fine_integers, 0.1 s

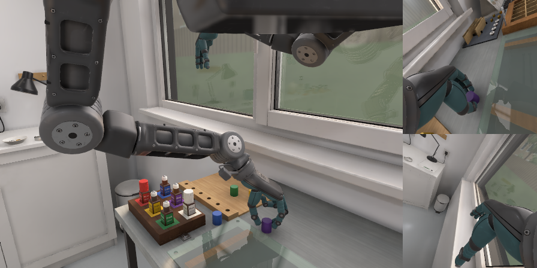R 672 -45 420, 0 0 -100, 100 1 0, 96, tips 15 -12 123, 21 106 124, 4 106 125, -13 107 122. L 202 -71 28, 0 0 -100, 41 91 0, 25, tips 15 -27 124, 24 -67 125, 6 -67 125, -9 -40 66. Camera -325 234 432, 93 -25 -27, -26 -96 -3
67176,-4464,42049,-22110,-22295,42,9600,1496,-1205,12306,2111,10565,12424,395,10633,12532,-1254,10669,12163,20242,-7118,2789,-6640,-30695,-36,2498,1522,-2702,12360,2350,-6708,12536,618,-6693,12512,-935,-4023,6584

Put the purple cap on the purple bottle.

67177,-4468,42051,-22131,-22274,42,9600,1492,-1200,12307,2113,10562,12425,393,10631,12533,-1256,10666,12164,20227,-7019,2888,-6640,-30695,-42,2483,1457,-2310,12488,2350,-6208,12536,618,-6192,12512,-1035,-4023,6584
